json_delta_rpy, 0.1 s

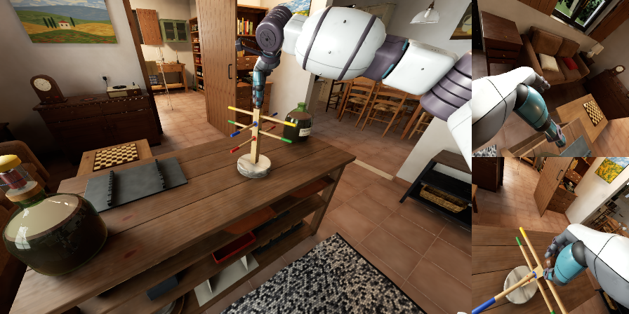R 833 -433 342, 0 2 -100, 86 -51 -1, 26, tips 21 35 153, 34 79 154, 8 82 154. L 649 532 359, 78 -36 -51, -23 -92 31, 119, tips 21 14 152, 30 -130 154, 6 -130 154. Base. Camera 243 -40 525, 75 -37 -55, -44 -90 0

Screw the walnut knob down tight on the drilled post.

{"right": {"position": {"x": 0.3, "y": -0.4, "z": -0.5}, "rotation": {"roll": -0.1, "pitch": 0.0, "yaw": -10.8}, "grip": 0.09, "thumb": {"thumb_x": 0.0, "thumb_y": -1.0, "thumb_z": 0.0}}}
